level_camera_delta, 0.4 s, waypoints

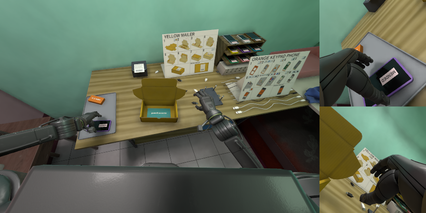R 194 458 331, -17 71 68, -17 -70 69, 50, tips 12 8 105, 17 71 105, 3 71 105, -10 71 102, -23 73 92. L -356 564 251, 0 100 2, 4 2 -100, 81, tips 13 8 104, 18 -86 105, 4 -87 105, -10 -87 102, -23 -85 87. Base. Head 1 57. Camera 612, 0 84 54, 100 0 0

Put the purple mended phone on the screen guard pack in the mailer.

R500500500500500500501t500500500i500501500m500500500r500500500 L497533500500500500500t500500500i500500500m500500500l500499500 B500500500 E499500
